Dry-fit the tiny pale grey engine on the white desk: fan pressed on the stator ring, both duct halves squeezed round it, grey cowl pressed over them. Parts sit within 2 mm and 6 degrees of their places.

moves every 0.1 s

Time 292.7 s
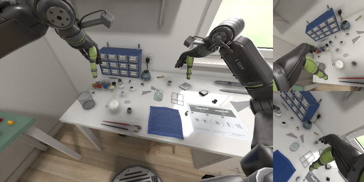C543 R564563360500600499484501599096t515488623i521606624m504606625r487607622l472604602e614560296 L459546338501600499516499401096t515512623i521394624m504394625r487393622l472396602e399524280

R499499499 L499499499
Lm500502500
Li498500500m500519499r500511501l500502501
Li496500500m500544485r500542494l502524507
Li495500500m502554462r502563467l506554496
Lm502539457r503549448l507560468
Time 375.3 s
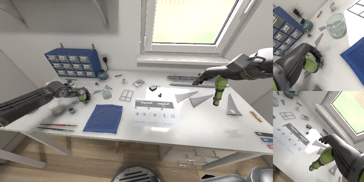C543 R569563315500600499486501599096t515488623i521606624m504606625r487607622l472604602e630551257 L412620356500600500489500401020t515472624i524437625m506437625r490459560l479460554e375563264

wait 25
Li499503499
hold
hold
Li500502499
hold
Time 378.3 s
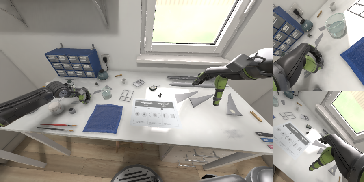C543 R569563315500600499486501599096t515488623i521606624m504606625r487607622l472604602e630551257 L412620356500600500489500401020t515472624i523437625m506437625r490459560l479460554e375563264

hold
Lt500493499i500503500m500503499
Lt501486497i499506499m500507498
Lt501479494i498510497m500510496r500499499l500500499
Lt502479493i498511496m499511495r500499498l500499498
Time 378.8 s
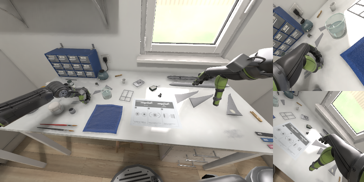C543 R569563315500600499486501599096t515488623i521606624m504606625r487607622l472604602e630551257 L412620356500600500489500401018t515471624i523438625m507437626r490458559l478460554e375563264

Lt502478493i498512496m499513495r500499497
Ll500499498
Lr500499498
hold
Lt503474490i498513495m500514493
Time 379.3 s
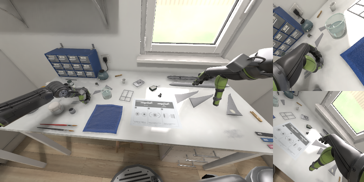C543 R569563315500600499486501599096t515488623i521606624m504606625r487607622l472604602e630551257 L412620356500600500489500401017t515471624i523439625m506438626r490457556l478458551e375563264

Lt503470488i498515495m500516492
Lt503469487i498515494
hold
Lt504469487m498517491
hold
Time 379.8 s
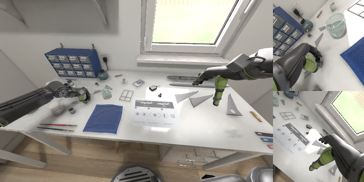C543 R569563315500600499486501599096t515488623i521606624m504606625r487607622l472604602e630551257 L412620356500600500489500401016t514470624i524439625m506437626r490457556l478458551e375563264

hold
hold
Lt505468486i497516494m501519491
hold
hold
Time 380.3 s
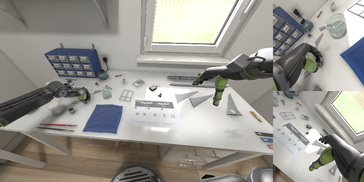C543 R569563315500600499486501599096t515488623i521606624m504606625r487607622l472604602e630551257 L412620356500600500489500401017t514470624i525440625m509437626r490457556l478458551e375563264

Lt506467486
Lt505474491i497512496m497515493
Lt502491498i499504499m498505498
Lt500501500i500499500m500499500
Lt500503500i500497500m501497500
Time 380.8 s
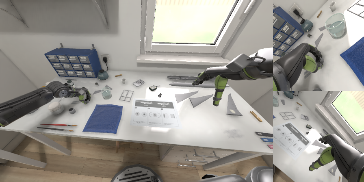C543 R569563315500600499486501599096t515488623i521606624m504606625r487607622l472604602e630551257 L412620356500600500489500401020t514472624i525438625m508436626r490457556l478458551e375563264

Lt500504500i500495500m502495500
Lt501506500i500491500m500491500r500501502l501502502
Lt501504500i499493500m499491499r500502506l500501503
Lt501502500i499497500r500501504l501502506
Lm498498500
